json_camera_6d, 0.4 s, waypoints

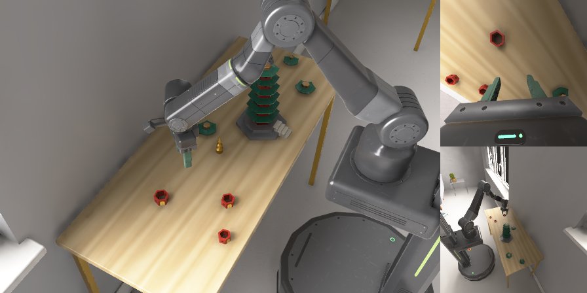R -104 26 1368, 0 67 74, -38 -69 62, 57. Base. Camera 1852, 0 -67 -74
{"arm": {"position": [-0.104, 0.026, 1.368], "rotation": [-0.927, 0.280, -0.250, -0.375, -0.688, 0.621], "gripper": 0.057}, "base": [0.000, 0.000, 0.000]}

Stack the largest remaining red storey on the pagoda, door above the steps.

{"arm": {"position": [-0.174, 0.128, 1.375], "rotation": [-0.981, 0.144, -0.132, -0.196, -0.728, 0.657], "gripper": 0.057}, "base": [0.000, 0.000, 0.000]}
